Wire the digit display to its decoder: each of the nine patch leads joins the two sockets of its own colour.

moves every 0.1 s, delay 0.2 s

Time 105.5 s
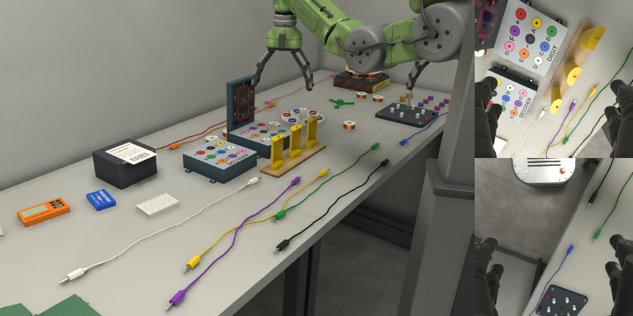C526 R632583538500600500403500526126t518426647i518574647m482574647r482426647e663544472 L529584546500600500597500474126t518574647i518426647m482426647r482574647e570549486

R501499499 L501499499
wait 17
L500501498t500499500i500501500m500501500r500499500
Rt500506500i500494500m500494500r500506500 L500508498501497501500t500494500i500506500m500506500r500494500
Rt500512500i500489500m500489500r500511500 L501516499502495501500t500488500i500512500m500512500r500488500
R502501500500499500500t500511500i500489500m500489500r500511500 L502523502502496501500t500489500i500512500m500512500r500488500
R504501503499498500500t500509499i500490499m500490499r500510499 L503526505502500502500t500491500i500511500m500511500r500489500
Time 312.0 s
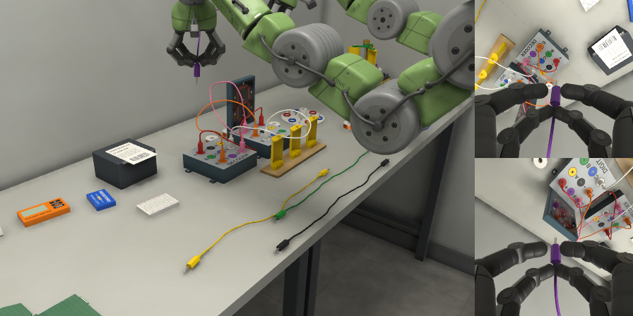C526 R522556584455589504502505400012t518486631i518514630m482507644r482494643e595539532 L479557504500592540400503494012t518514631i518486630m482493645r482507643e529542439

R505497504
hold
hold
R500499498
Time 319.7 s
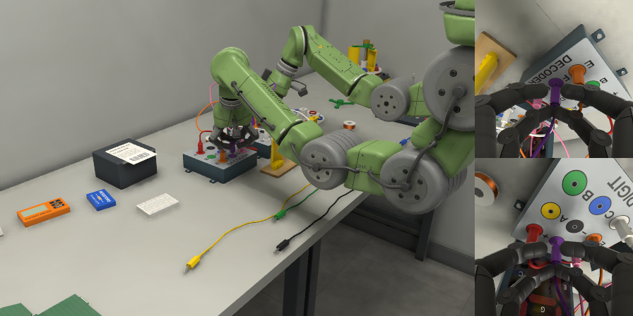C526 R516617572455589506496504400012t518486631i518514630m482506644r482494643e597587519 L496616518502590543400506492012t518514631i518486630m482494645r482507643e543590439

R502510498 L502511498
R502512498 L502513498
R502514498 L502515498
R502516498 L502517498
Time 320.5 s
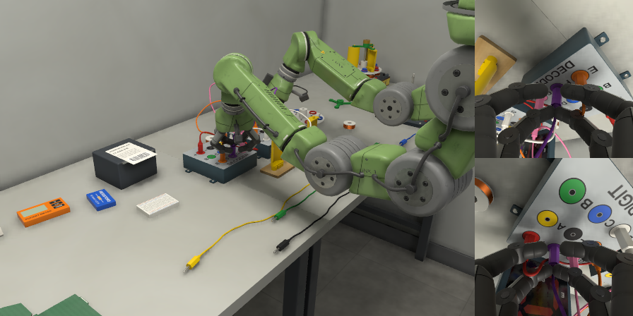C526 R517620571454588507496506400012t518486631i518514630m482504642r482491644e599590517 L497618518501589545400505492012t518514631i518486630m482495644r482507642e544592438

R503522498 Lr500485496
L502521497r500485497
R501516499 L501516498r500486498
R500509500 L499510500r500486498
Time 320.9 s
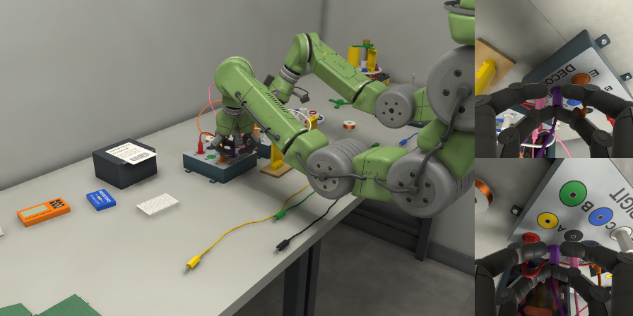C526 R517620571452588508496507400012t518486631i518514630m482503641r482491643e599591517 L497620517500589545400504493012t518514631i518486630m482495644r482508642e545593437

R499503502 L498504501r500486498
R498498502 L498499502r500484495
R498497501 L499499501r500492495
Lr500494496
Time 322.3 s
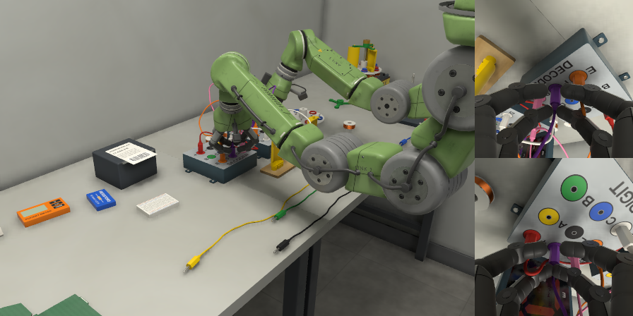C526 R516619572456589506496504400012t518486631i518514630m482504642r482493644e598588518 L496619518502591542401506492012t518514631i518486630m482487646r482514646e544591439

hold
hold
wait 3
Rm500513504r500491503
hold
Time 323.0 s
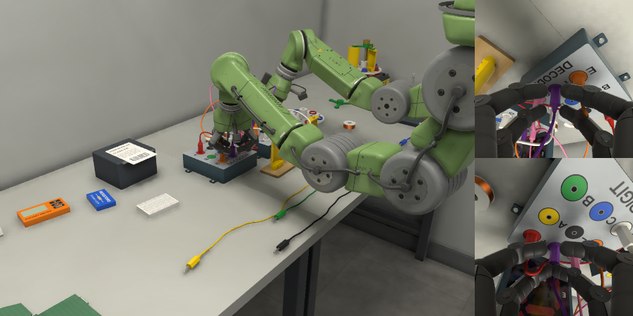C526 R516619572456589506496504400012t518486631i518514630m482504642r482493644e598588518 L496619518502591542400506492012t518514631i518486630m482484646r482515646e544591439

Rm500512504r500489503
Rm500510503r500494501
Rm500503501r500498500
hold
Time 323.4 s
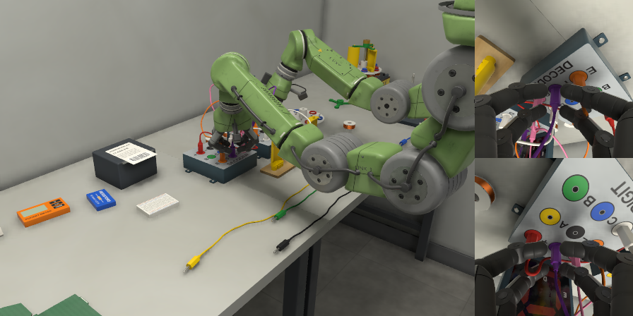C526 R516619572456589506496504400012t518486631i518514630m482515646r482484647e598588518 L496619518502591542400506492012t518514631i518486630m482484646r482515646e544591439

Rm500499500
hold
hold
hold
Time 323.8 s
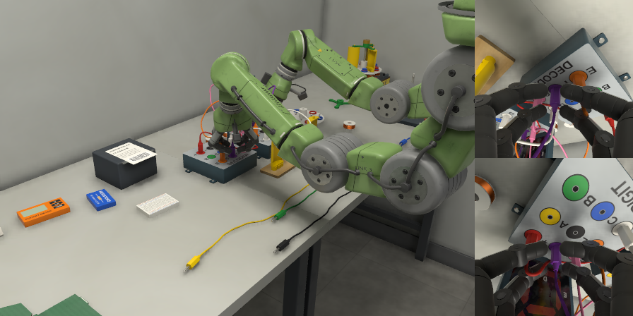C526 R516619572456589506496505400011t518487631i518514630m482517647r482483646e598588518 L496619518502591542400506492012t518514631i518486630m482484646r482515646e544591439

hold
hold
hold
R501499498
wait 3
R502490499 L500490498499500500500
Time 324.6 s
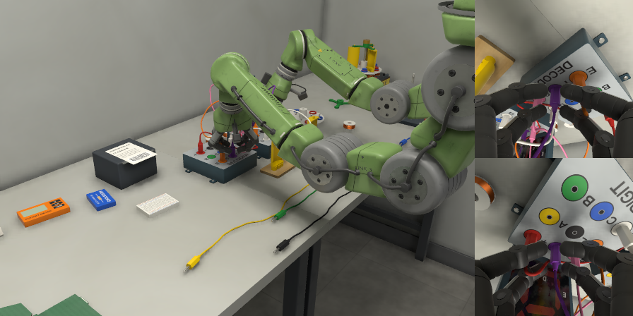C526 R516619572456589506496505400011t518486631i518514630m482517647r482483646e598588518 L496619518502591542400506492012t518514631i518486630m482484646r482515646e544591439

R504480499500499499500 L500480496499501501500
R506470499501498499500 L501470495498502501500
R508465499501498498500 L501465493497502501500
R512465502501498497500 L497465489496502502500
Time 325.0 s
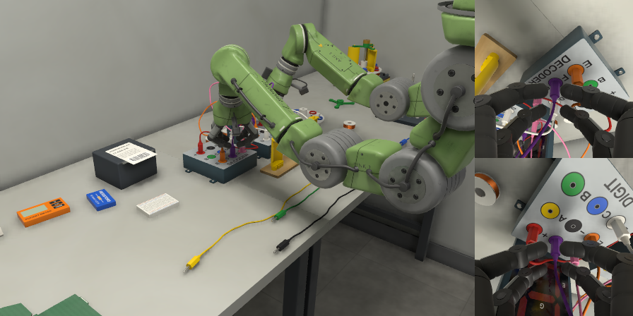C526 R517614572456590506497505400011t518486631i518514630m482517647r482483646e597587519 L496614517502591541400505493012t518514631i518486630m482484646r482516646e543589439

R517471505502497497500 L493471483495503503500
R523481510502495496500 L488479477493504503500
R528489512502494494500 L485488472491506504500
R527495507503493493500 L488496475489507505500
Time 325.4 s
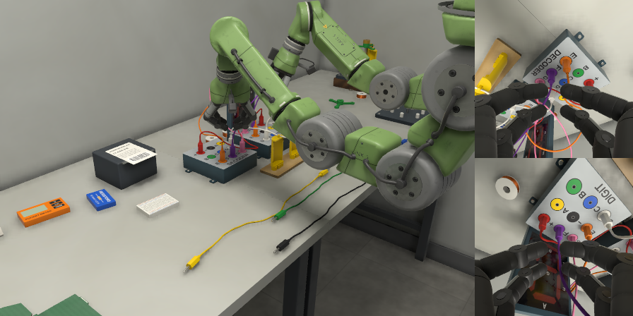C526 R525600574460591506502508400011t518486631i518514630m482517647r482483646e598579522 L493599510499594533400500497012t518514631i518486630m482484646r482516646e540578440

R521500498504492492500 L494500482488508506500
R511502486504491491500 L505501495486509507500
R503502478504491491500 L512501504486508507500
R500500483503494494500 L510500505491505505500
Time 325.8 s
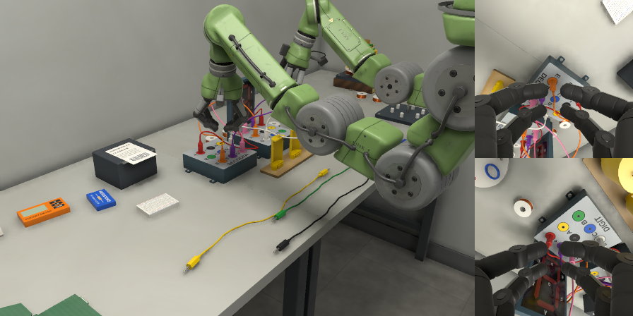C526 R533599575468595507513511402011t518486631i518514630m482517647r482483646e600577522 L489599502495598519401493508012t518514631i518486630m482484646r482516646e540572439

hold
hold
hold
hold
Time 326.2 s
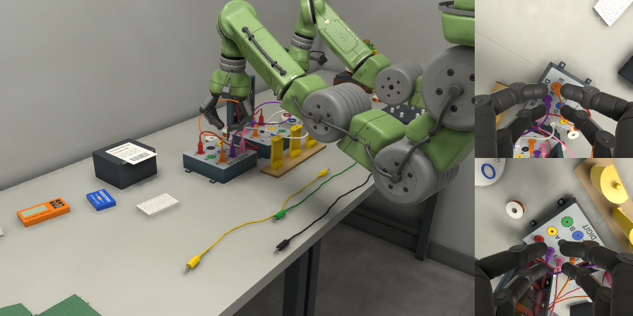C526 R533600570475596508521513403011t518486631i518514630m482517647r482483646e599576518 L492599504490599509402489515012t518514631i518486630m482484646r482516646e544568443

hold
hold
R501498499 L501498499
R501494499e499493501 L501494499e499492501
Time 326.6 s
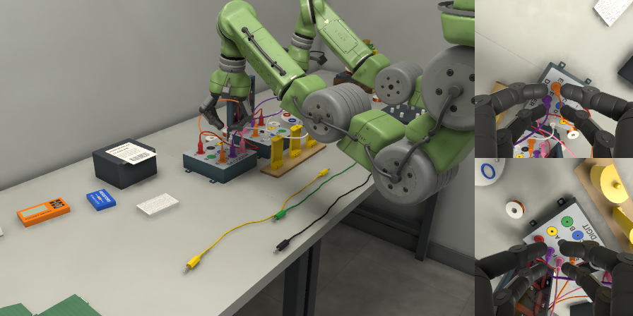C526 R533600570475596508521513403011t518486631i518514630m482517647r482483646e599576518 L492599504490599509402489515012t518514631i518486630m482484646r482516646e544568443

R501487499e499486501 L501487499e500485500
R501480499e499480501 L501480499e499480500
R501475498e498476501 L501475498e499476501
R501470499e498472502 L501470499e498472501
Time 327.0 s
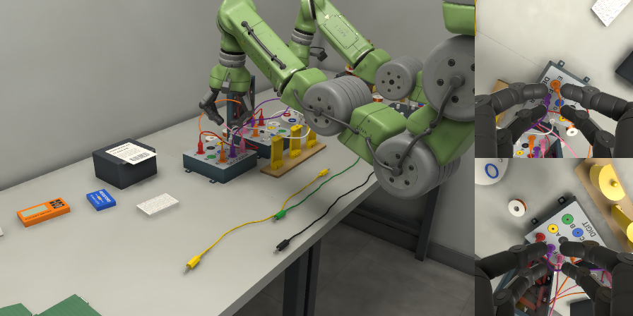C526 R533595570475596508521513403011t518486631i518514630m482517647r482483646e599571518 L492594504490599509402489515012t518514631i518486630m482484646r482516646e544562443

R501471499e498472502 L501471499e498473502
R501474499e498474502 L501474499e498475502
R501477499e498477501 L500477499e498477501
R501477499e498477501 L500477499e499478501
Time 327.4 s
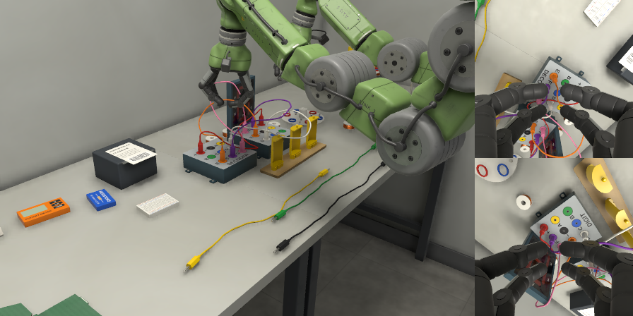C526 R533584570475596508521513403011t518486631i518514630m482517647r482483646e599562518 L492583504490599509402489515012t518514631i518486630m482484646r482516646e544553443

R501477499e498477501 L501477499e499479501
R501478499e498478501 L501478499e499479501
R501479499e498479501 L501480498e499480501
R501483499e499482501 L501484498e499483501
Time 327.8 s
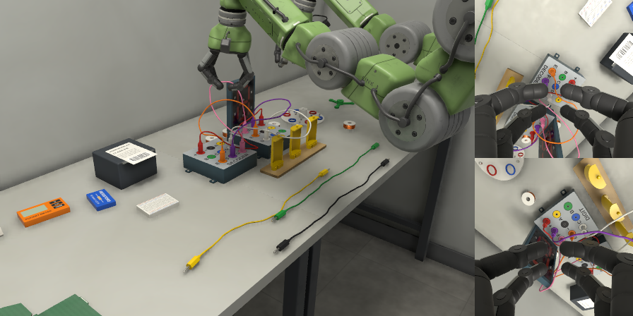C526 R533574570475596508521513403011t518486631i518514630m482517647r482483646e599552518 L492573504490599509402489515012t518514631i518486630m482484646r482516646e544543443

R501491499e499489501 L501490499e500489500
Le499495500
hold
hold
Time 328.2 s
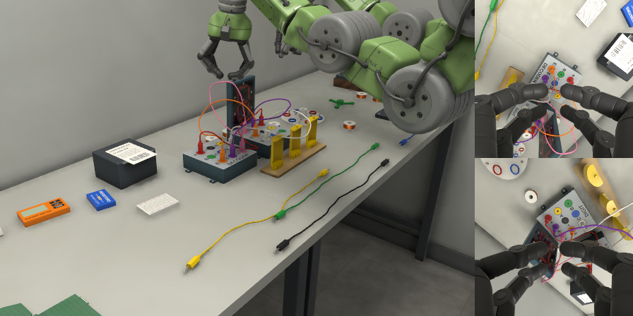C526 R534569570475596508521513403011t518486631i518514630m482517647r482483646e599545518 L492568504490599509402489515012t518514631i518486630m482484646r482516646e544536443

hold
R501498498
B503500503
B512500510
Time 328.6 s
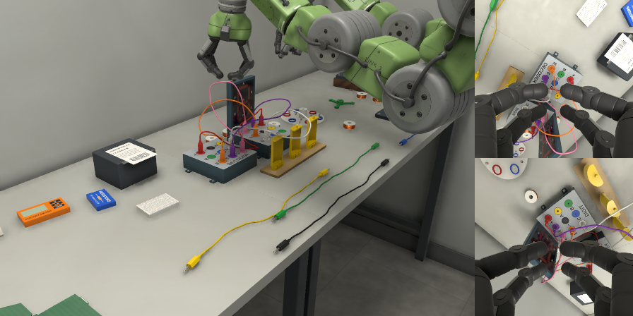C526 R533569570475596508521513403011t518486631i518514630m482517647r482483646e599545518 L492568504490599509402489515012t518514631i518486630m482484646r482516646e544536443

B523499518
B529499523
B526500521
B516500513
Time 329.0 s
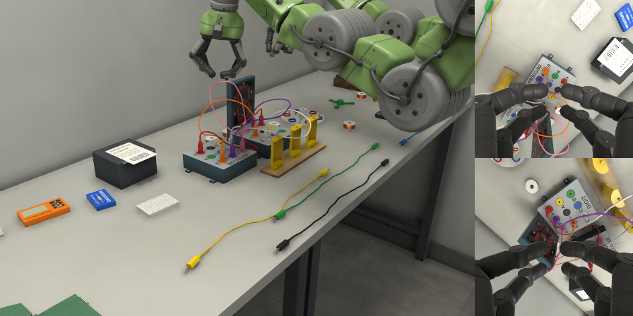C526 R524568570474596507525514404011t518486631i518514630m482517647r482483646e592545520 L485567502489599509401488511012t518514631i518486630m482484646r482516646e540536444

hold
hold
hold
R504498499500500500500
